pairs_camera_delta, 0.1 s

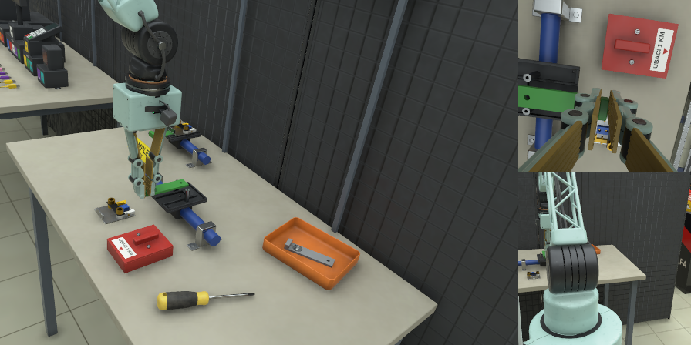R -267 32 978, -16 87 47, -75 20 -62, 11. Base. Camera 651, 16 -87 -47

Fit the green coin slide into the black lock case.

position x=-1 y=+3 z=+2 rotation rx=+0.0 ry=+0.0 rz=+0.0 grip=-11 | base forward=+0 left=+0 turn_left=+0.0
